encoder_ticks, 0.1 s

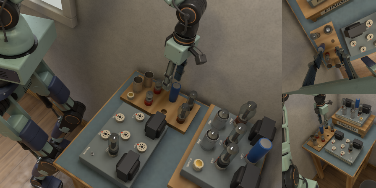R joints -23 40 -30 88 22 58 15, 580 27 164, 0 0 -100, -48 -88 0, 54. Torso joints 374. Base. Camera 545 -605 833, -7 63 -78, 97 21 8
1788,2507,1712,3049,2302,2704,2224,54,374,0,0,2048

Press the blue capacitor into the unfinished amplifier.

1775,2548,1726,3009,2316,2698,2262,55,374,0,0,2048
